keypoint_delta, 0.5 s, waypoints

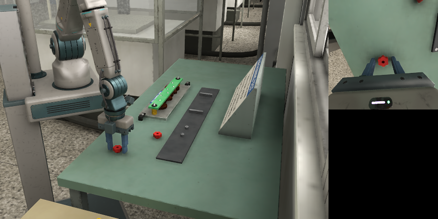R -162 615 984, 0 100 0, 92 0 -40, 46. Base. Camera 632, 0 43 90, 100 0 0

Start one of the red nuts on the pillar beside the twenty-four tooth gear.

R500492500527500488473500512 B500500500
